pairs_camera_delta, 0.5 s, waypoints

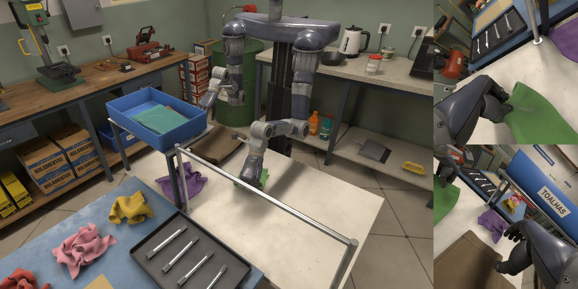R -40 -119 1266, -5 89 46, -52 37 -77, 60, tips 15 9 124, 21 84 126, 4 84 125, -12 85 122, -27 87 109. L 130 165 1060, 12 72 69, 45 -66 61, 2, tips 16 -34 125, 21 -51 126, 3 -51 127, -13 -47 122, -28 -49 110. Base. Camera 845, -5 -81 -58

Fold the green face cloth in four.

R: position x=+0 y=+1 z=+0 rotation rx=+0.0 ry=-0.1 rz=-0.1 grip=+1 thumb thumb_x=+0 thumb_y=+0 thumb_z=+0 index index_x=+0 index_y=+0 index_z=+0 middle middle_x=+0 middle_y=+0 middle_z=+0 ring ring_x=+0 ring_y=+0 ring_z=+0 little little_x=+0 little_y=+0 little_z=+0 | L: position x=+6 y=-21 z=+0 rotation rx=-2.6 ry=-0.6 rz=+1.1 grip=-2 thumb thumb_x=+5 thumb_y=-44 thumb_z=-23 index index_x=-3 index_y=+24 index_z=-12 middle middle_x=+3 middle_y=+14 middle_z=-8 ring ring_x=+0 ring_y=+0 ring_z=+0 little little_x=+0 little_y=+0 little_z=+0 | base forward=+0 left=+1 turn_left=+0.0
